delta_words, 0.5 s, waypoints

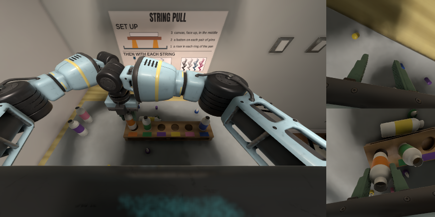R -150 397 278, -1 100 -1, 100 1 -1, 38. L -243 447 474, 0 100 1, 97 0 23, 51. Base. Head 0 50. Camera 1407, 0 77 64, 100 0 0

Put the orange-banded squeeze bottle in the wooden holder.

R right 2 down 16 away 4 tipaway 1 close 5 L right 1 down 1 away 1 tipaway 0 B501500500
